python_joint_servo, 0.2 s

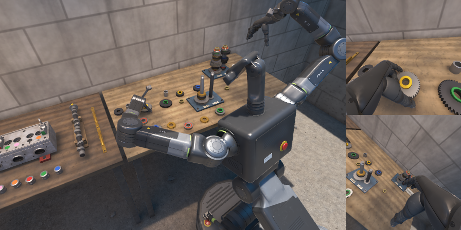R joints 24 124 40 98 -59 93 -151, 369 -344 381, 0 0 -100, 100 0 0, 96, tips 15 -12 123, 21 106 124, 4 106 125, -13 107 122, -28 104 102. L joints 122 46 -121 87 81 -29 74, 684 208 14, 11 -49 -86, -98 -22 0, 63, tips 15 6 125, 15 -100 126, 6 -43 74, -10 -40 66, -22 -39 59. Torso joints 135. Base. Camera -253 606 842, 62 -40 -67, -58 -81 -5
right.servo_j([0.417, 2.167, 0.697, 1.714, -1.032, 1.623, -2.644])
right.gripper.move(0.096)
right.move_thumb(0.015, -0.012, 0.123)
right.move_index(0.021, 0.106, 0.124)
right.move_middle(0.004, 0.106, 0.125)
right.move_ring(-0.013, 0.107, 0.122)
right.move_little(-0.028, 0.104, 0.102)
left.servo_j([2.123, 0.807, -2.117, 1.526, 1.413, -0.505, 1.294])
left.gripper.move(0.063)
left.move_thumb(0.015, 0.006, 0.125)
left.move_index(0.015, -0.100, 0.126)
left.move_middle(0.006, -0.043, 0.074)
left.move_ring(-0.010, -0.040, 0.066)
left.move_little(-0.022, -0.039, 0.059)
torso.move(0.135)
base.move(0.000, 0.000, 0.000)

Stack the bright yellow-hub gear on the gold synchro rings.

left.gripper.move(0.057)
left.move_thumb(0.015, 0.002, 0.125)
left.move_index(0.015, -0.096, 0.126)
left.move_ring(-0.010, -0.040, 0.065)
left.move_little(-0.021, -0.039, 0.059)
